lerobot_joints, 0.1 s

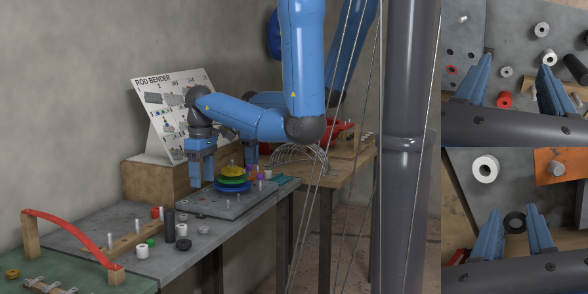R joints 5 11 77 0 -87 -11, 498 -253 61, 0 -1 -100, -11 99 -1, 30. L joints -2 -11 114 0 -103 8, 362 205 136, -1 0 -100, -10 99 0, 57. Torso joints 823. Base. Camera -472 1233 546, 58 -78 -23, -80 -59 -2
{"right_j1.pos": 4.9, "right_j2.pos": 10.6, "right_j3.pos": 76.8, "right_j4.pos": -0.3, "right_j5.pos": -87.1, "right_j6.pos": -11.4, "right_grip.pos": 32, "left_j1.pos": -2.1, "left_j2.pos": -11.3, "left_j3.pos": 114.4, "left_j4.pos": 0.0, "left_j5.pos": -103.4, "left_j6.pos": 8.0, "left_grip.pos": 61, "t1.pos": 822.5, "forward.pos": 0.0, "left.pos": 0.0, "turn_left.pos": 0.0}

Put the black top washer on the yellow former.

{"right_j1.pos": -0.4, "right_j2.pos": 7.6, "right_j3.pos": 86.3, "right_j4.pos": -0.3, "right_j5.pos": -93.9, "right_j6.pos": -6.1, "right_grip.pos": 0, "left_j1.pos": -2.0, "left_j2.pos": -11.2, "left_j3.pos": 114.3, "left_j4.pos": 0.0, "left_j5.pos": -103.4, "left_j6.pos": 8.0, "left_grip.pos": 61, "t1.pos": 822.5, "forward.pos": 0.1, "left.pos": -0.1, "turn_left.pos": 0.0}
